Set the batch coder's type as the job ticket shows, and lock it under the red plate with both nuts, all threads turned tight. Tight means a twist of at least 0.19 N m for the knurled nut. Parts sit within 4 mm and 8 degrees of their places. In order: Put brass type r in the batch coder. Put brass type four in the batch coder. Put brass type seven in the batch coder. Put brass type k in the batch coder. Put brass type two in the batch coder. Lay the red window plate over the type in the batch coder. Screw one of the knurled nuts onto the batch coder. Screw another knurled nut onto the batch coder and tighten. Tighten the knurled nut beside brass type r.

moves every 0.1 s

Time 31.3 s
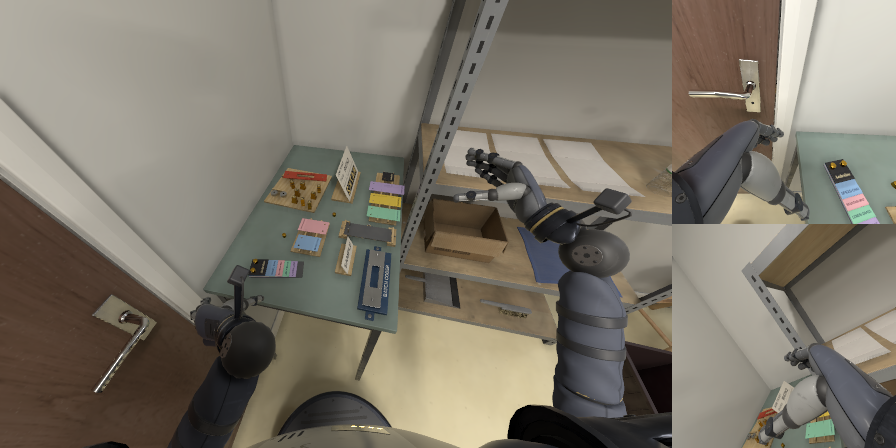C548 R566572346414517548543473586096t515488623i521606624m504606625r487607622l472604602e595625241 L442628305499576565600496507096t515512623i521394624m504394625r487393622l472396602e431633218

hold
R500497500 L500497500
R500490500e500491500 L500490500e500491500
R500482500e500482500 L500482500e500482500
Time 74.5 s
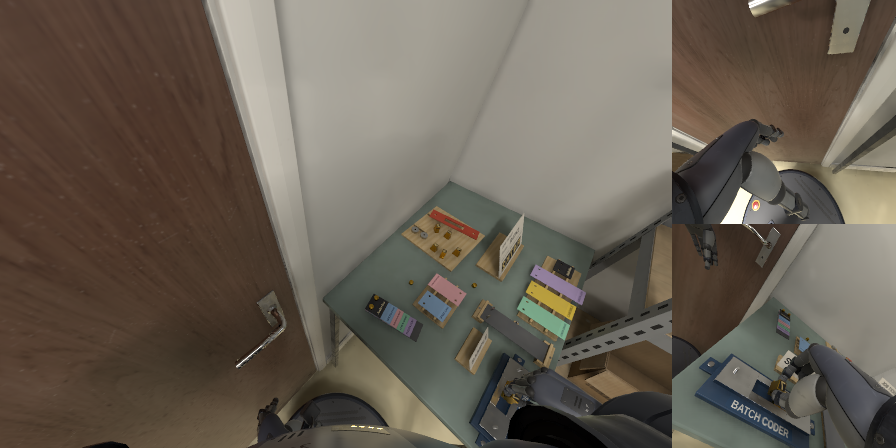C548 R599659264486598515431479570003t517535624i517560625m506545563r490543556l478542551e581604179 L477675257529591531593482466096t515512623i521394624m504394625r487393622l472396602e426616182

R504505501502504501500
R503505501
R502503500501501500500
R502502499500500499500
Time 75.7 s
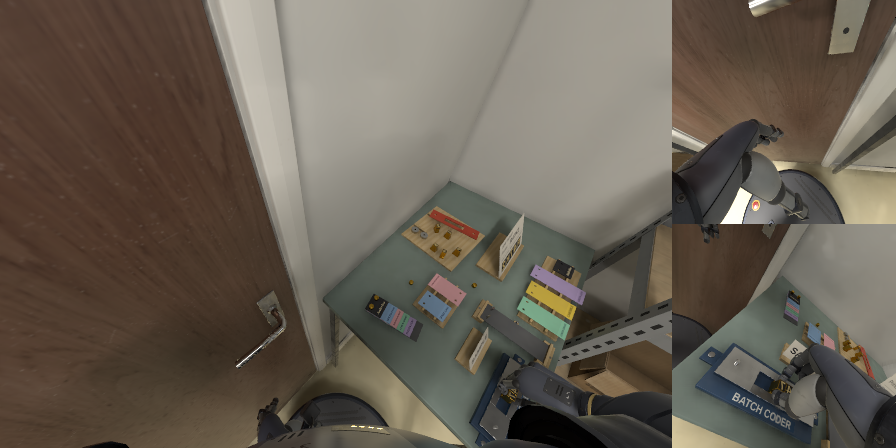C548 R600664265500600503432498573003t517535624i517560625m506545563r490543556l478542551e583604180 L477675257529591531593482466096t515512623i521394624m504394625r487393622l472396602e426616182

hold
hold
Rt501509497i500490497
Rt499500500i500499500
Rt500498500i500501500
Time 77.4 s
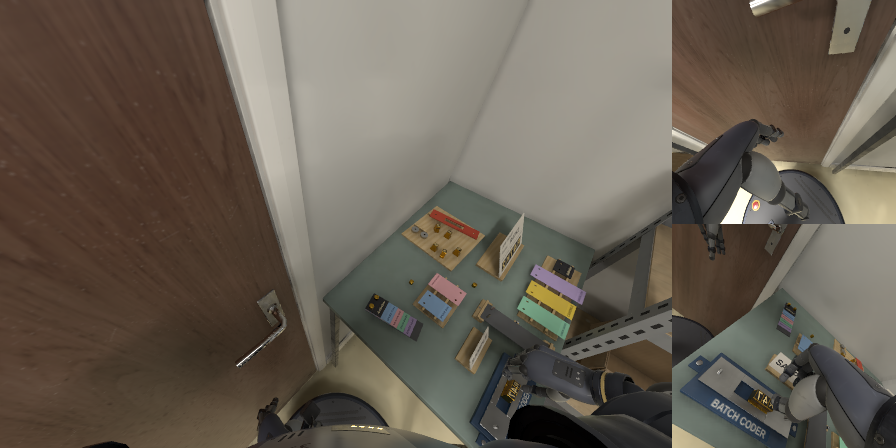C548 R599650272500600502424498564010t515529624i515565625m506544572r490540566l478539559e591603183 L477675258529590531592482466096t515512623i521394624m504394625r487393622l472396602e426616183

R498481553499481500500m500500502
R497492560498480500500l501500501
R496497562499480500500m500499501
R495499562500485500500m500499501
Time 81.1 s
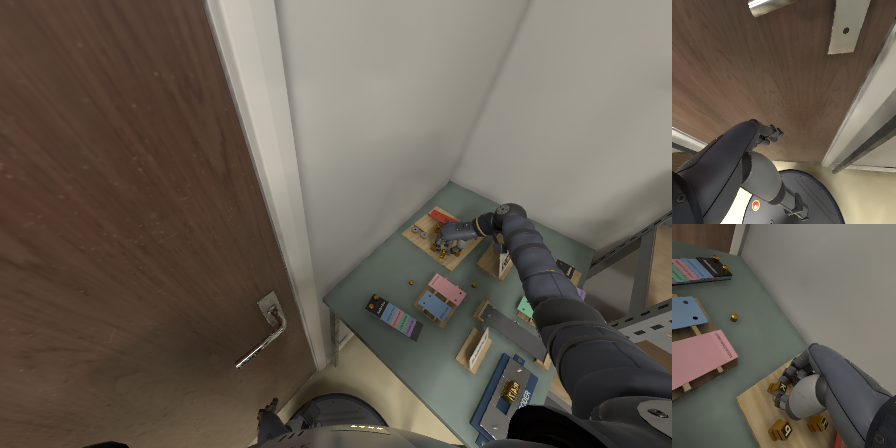C548 R592665364500600500406500535002t515534624i516558625m506543573r490540564l479540558e601605284 L477675257529591531593482466096t515512623i521394624m504394625r487393622l472396602e426616182

Rm500500497r500500497
R499496500500502500500m500500497r500500497l501501498
R499488499500505500500i503483494m500500497l501501498
R500486499500512500500m500500497r500500497l501501498
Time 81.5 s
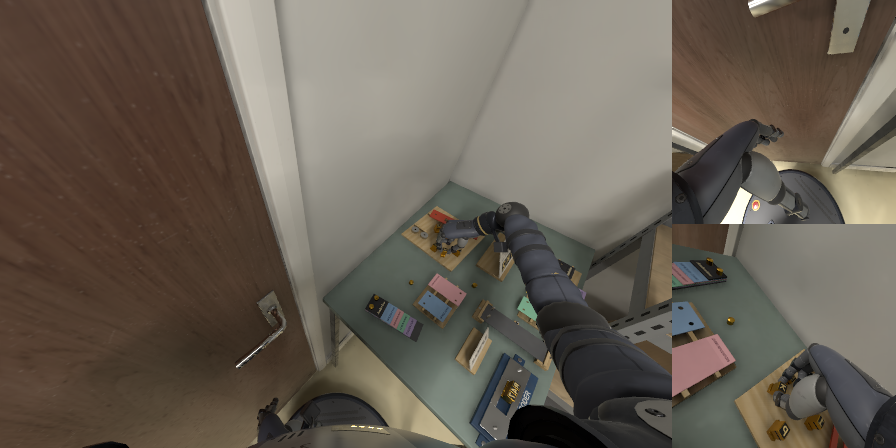C548 R592662364500600500408500538001t514534624i516558625m506544570r490540561l479540556e602605282 L477675257529591531593482466096t515512623i521394624m504394625r487393622l472396602e426616182

R500491500500522500500i503483493m500500497r500500497l500500498
R501495500500530500500
R500496500501532500500t503516495i503485494m500500497r500501497l500500498
R500498500501532500500m500500497l500501498
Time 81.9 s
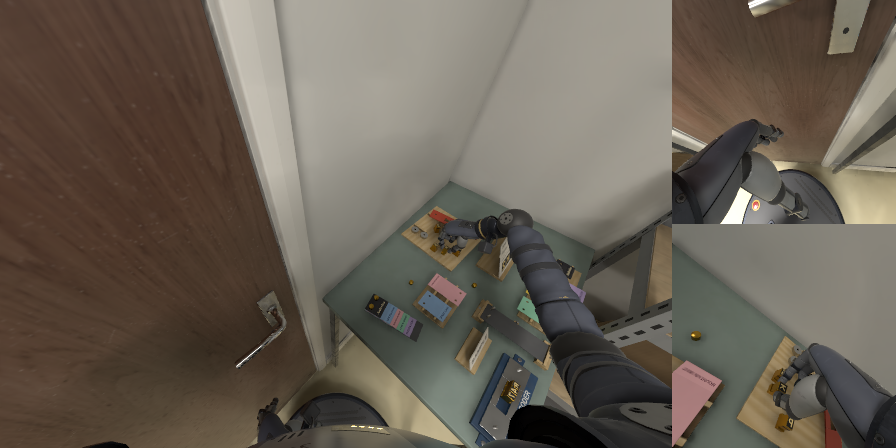C548 R592659364500600500435500576002t514534624i516558625m507544566r490541558l479540553e605611271 L477675257529591531593482466096t515512623i521394624m504394625r487393622l472396602e426616182

R500499500500533501500t503515495i502486495e496515478
R500501500500533501500m500501498r499501499l500501498
R500503500500533500500i502487495m500501498
R500502500500530500500t503514495r499501499
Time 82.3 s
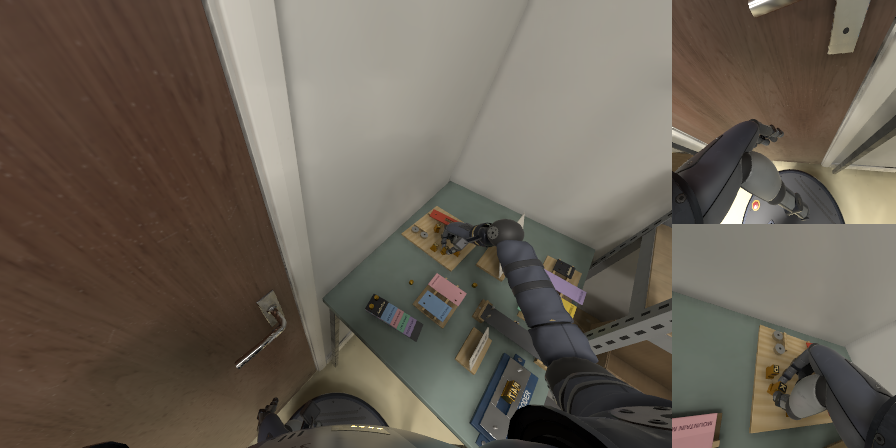C548 R592660364499600500478499598002t515534624i516558625m507545563r490542557l478542551e602617262 L477675257529591531593482466096t515512623i521394624m504394625r487393622l472396602e426616182

R499502500500526500500t503513496i502488495r500501499
R499505500500520500500r500502499
R500510500500511500500i501487495
R500511500t502516495i502485495
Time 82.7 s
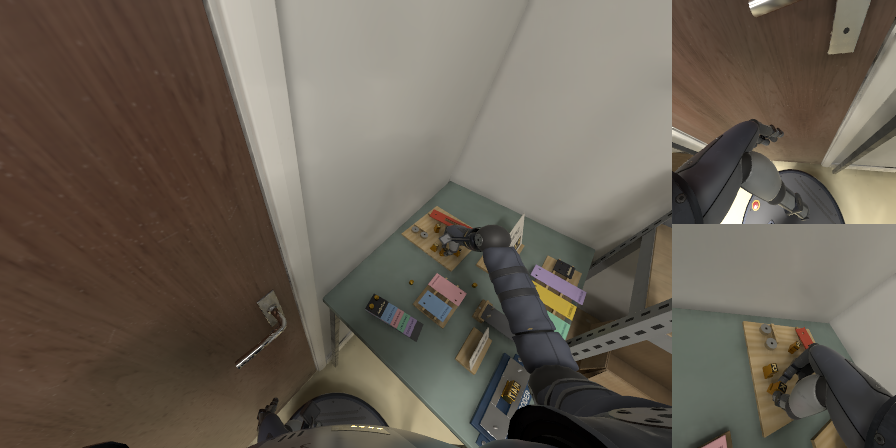C548 R593663364499600501503499600002t515534624i516558625m507545563r490543556l478542551e596621260 L477675257529591531593482466096t515512623i521394624m504394625r487393622l472396602e426616182

R500508500t503518494i503483494
Ri503482493
Rt503517494i503483493
R500500500t502515495i502485494
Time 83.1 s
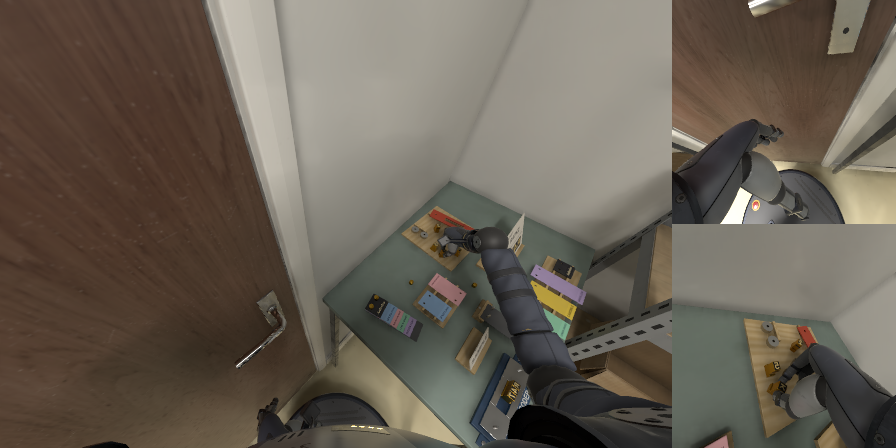C548 R592664364499600501502499600002t515535624i516558625m507545563r490543556l478542551e595622260 L477675257529591531593482466096t515512623i521394624m504394625r487393622l472396602e426616182

R500500500t502514496i502487495
Rt502513496
Rt501507498i501493498
Rt500501500i500499500
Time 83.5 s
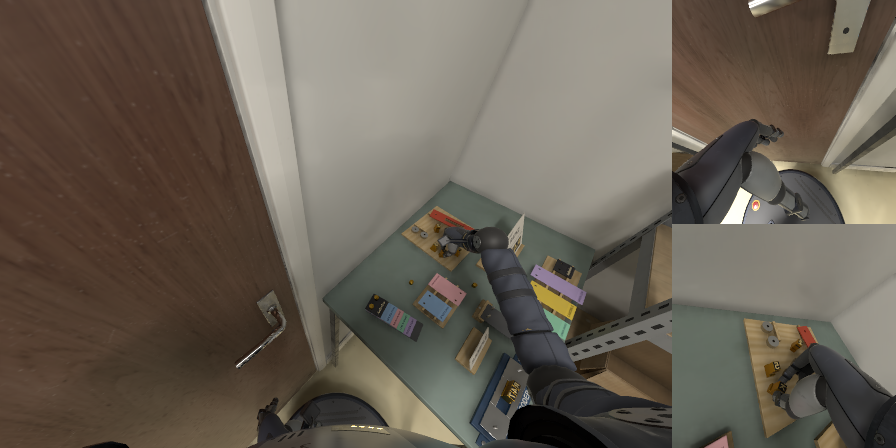C548 R592664364499600501502499600003t515534624i516558625m507545563r490543556l478542551e595621260 L477675257529591531593482466096t515512623i521394624m504394625r487393622l472396602e426616182

Rt500499500i500501500
Rt500498500i500503500
Rt500497499i499504499
Rt500493500i499507500m500500502r500499502l500499501
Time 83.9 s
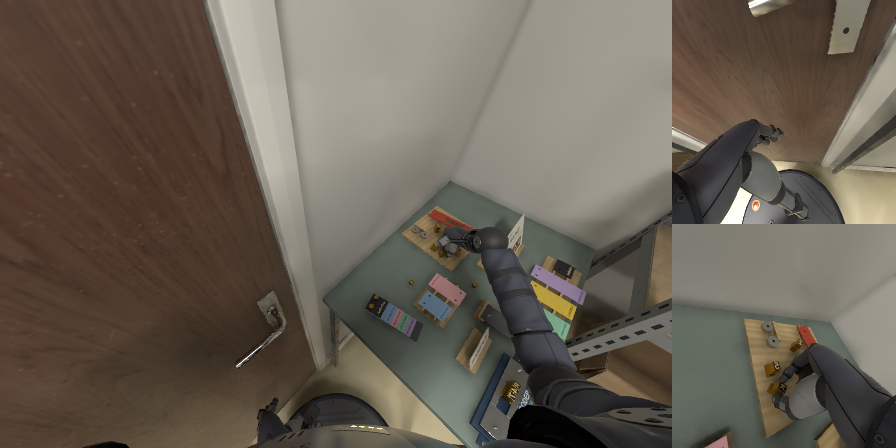C548 R592664364499600501502499600007t515531624i515562625m507545563r490543556l478542551e595621260 L477675257529591531593482466096t515512623i521394624m504394625r487393622l472396602e426616182

Rt500494500m500497504r500496504l500498505
Rm500499507r500499505l500499504
Ri500502500m500500504r500497505l501498504
Rm500500503r500500506l501499504
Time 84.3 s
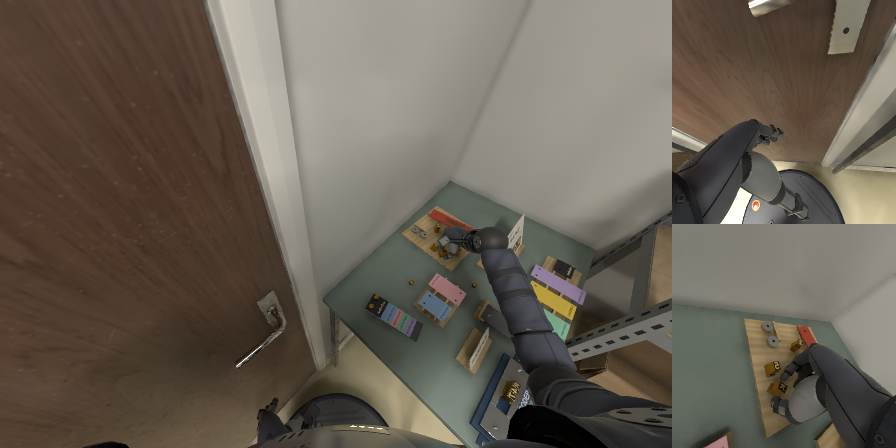C548 R592664364499600501502499600014t515526624i515568625m507543568r490540561l478539555e595621260 L477675257529591531593482466096t515512623i521394624m504394625r487393622l472396602e426616182

Rm500500502l501499504
hold
R500495500m500500502r500500502
R500486500500499500500m499500502l500500501
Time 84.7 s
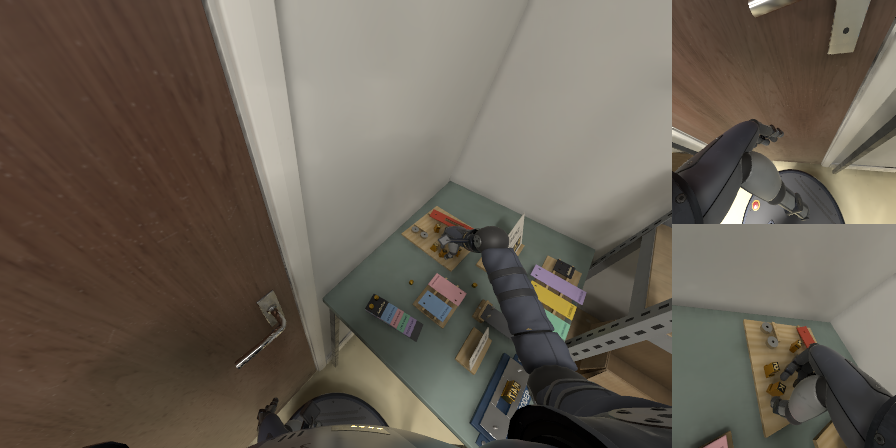C548 R592663364499600501502499600015t515526624i515568625m507543571r490540566l479539559e595621260 L477675257529591531593482466096t515512623i521394624m504394625r487393622l472396602e426616182

R500484500500492500500m499500502
R500490500500480500500m500500502
R500496500500473500500m500500502
R501498500500470500500e514485510
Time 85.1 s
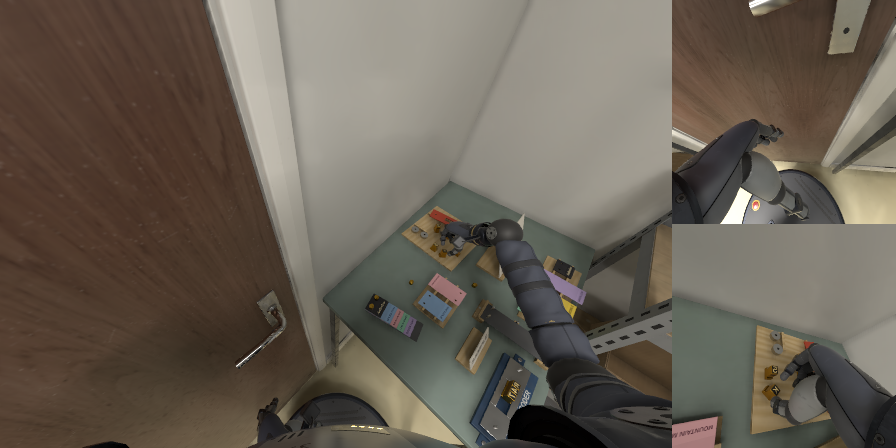C548 R592659364500600500472499596015t515526624i515568625m506543573r490540566l478539559e602617262 L477675257529591531593482466096t515512623i521394624m504394625r487393622l472396602e426616182

R501498500500469500500m500501502
R500498500500469500500
R500498500500470500500
R500498500500470500500
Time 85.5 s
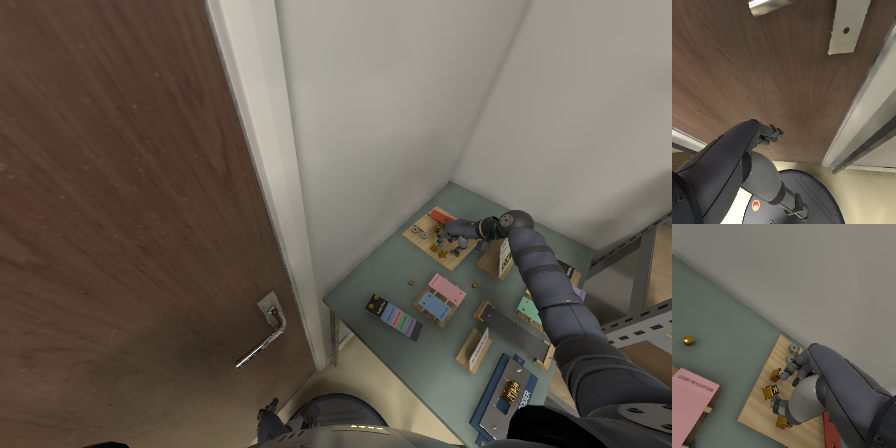C548 R593659364500600500432500573015t515526624i515568625m506543574r490540566l478539559e606611269 L477675257529591531593482466096t515512623i521394624m504394625r487393622l472396602e426616182

R501498500500469500500
R501498500500470500500
R501499500500472500500
R501499499500476500500
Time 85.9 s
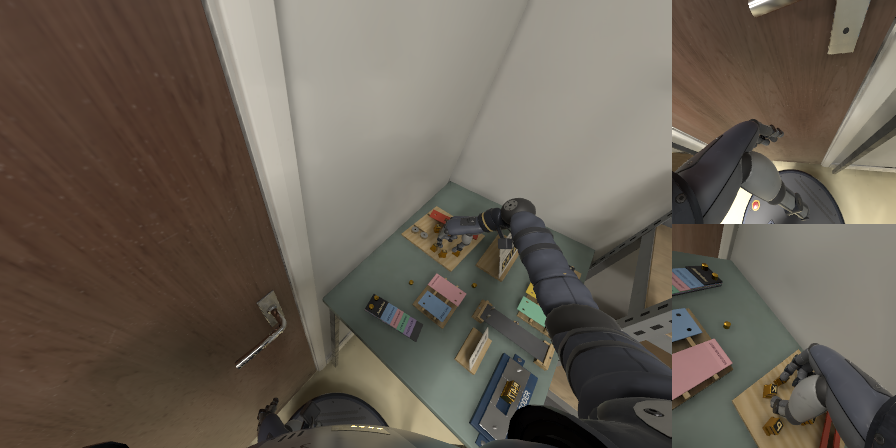C548 R593658364499600500407499537015t515526624i515568625m506543574r490540566l478539559e604604280 L477675257529591531593482466096t515512623i521394624m504394625r487393622l472396602e426616182

R500499499500481499500
R500500500500487499500
R500500500500492500500
hold
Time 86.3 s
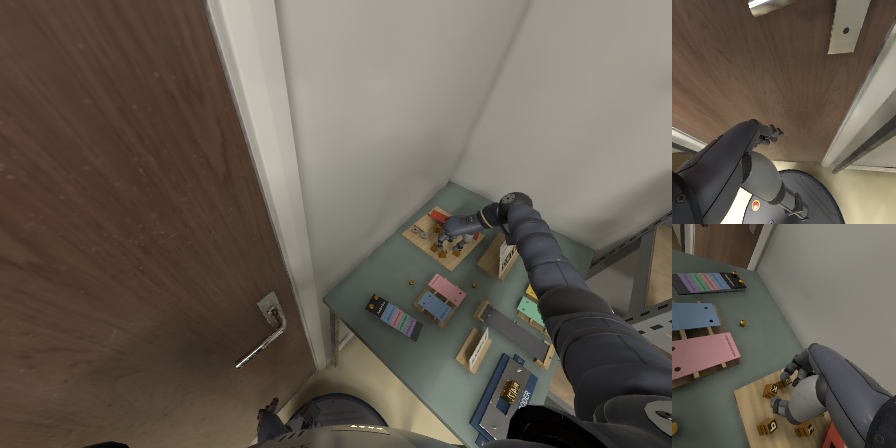C548 R593658364500600500402500520015t515526624i515568625m506543574r490540566l478539559e602601287 L477675257529591531593482466096t515512623i521394624m504394625r487393622l472396602e426616182

hold
hold
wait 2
R498505501500492500500
R496511501500485500500
